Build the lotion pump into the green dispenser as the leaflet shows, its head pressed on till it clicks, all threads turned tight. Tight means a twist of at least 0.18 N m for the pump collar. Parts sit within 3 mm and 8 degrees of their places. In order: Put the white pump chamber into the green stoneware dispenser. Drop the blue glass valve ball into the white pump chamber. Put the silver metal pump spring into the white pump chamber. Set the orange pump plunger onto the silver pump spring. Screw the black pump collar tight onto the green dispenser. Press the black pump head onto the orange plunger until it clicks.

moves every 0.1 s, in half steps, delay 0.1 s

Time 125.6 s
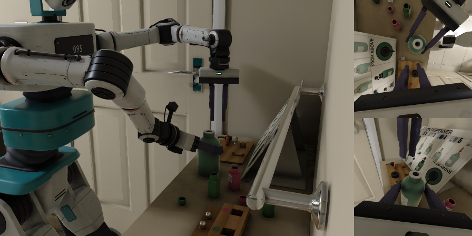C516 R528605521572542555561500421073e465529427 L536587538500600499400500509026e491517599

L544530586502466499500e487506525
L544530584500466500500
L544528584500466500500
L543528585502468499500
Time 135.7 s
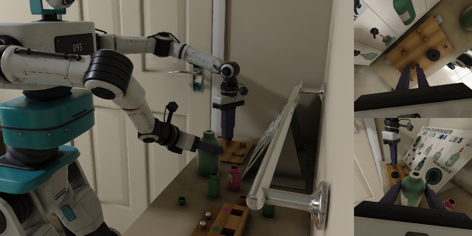C516 R528605521572542555561500421073e465529427 L549618579500600500421500439020e485529610

hold
hold
L500500500499500498480
hold
hold
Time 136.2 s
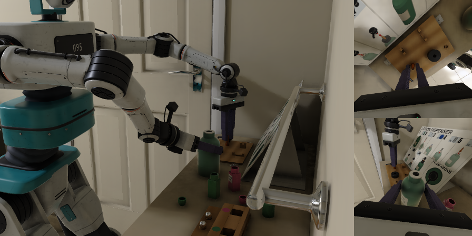C516 R528605521572542555561500421073e465529427 L549619578500600500421500439020e485529610

hold
hold
hold
hold
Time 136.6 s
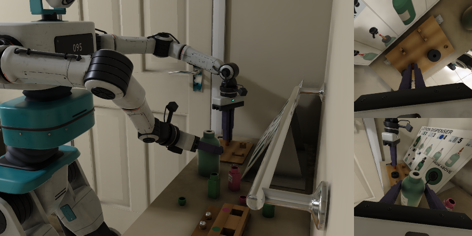C516 R528605521572542555561500421073e465529427 L549619578500600500421500439009e485529610

hold
L500488500
L500462500500500503500
L494442484498500504500
L484434458497500505500
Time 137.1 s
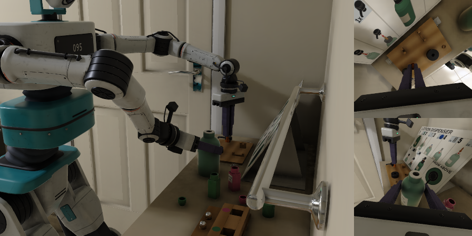C516 R528605521572542555561500421073e465529427 L549613578499600500421499439009e485527611

L476434436497500505500e503466492
L471440424497500505500e509470486
L468444419497500505500e511478482
L468448419497500505500e513478478
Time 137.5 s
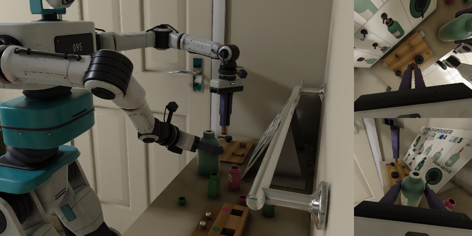C516 R528605521572542555561500421073e465529427 L544599564496600497421495439009e485521609

L468448419497500505500e513480475
L470444417495500504500e516474470
L468448416497500505500
L467454414497500505500
